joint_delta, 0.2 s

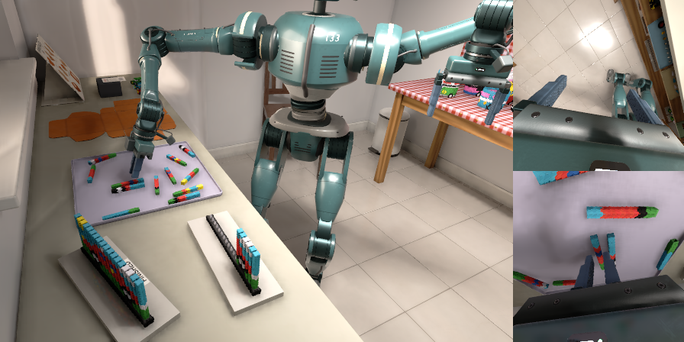R joints 76 81 -107 106 -125 57 -97, 407 -470 47, 26 -23 -94, 67 74 0, 18. L joints -1 116 14 112 119 -91 26, 348 391 361, 0 0 -100, 0 -100 0, 110. Torso joints 388. Base. Camera 1187 164 628, -82 -24 -51, -31 95 4

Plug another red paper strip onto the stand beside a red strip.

R496495499492499493501500 B500500500
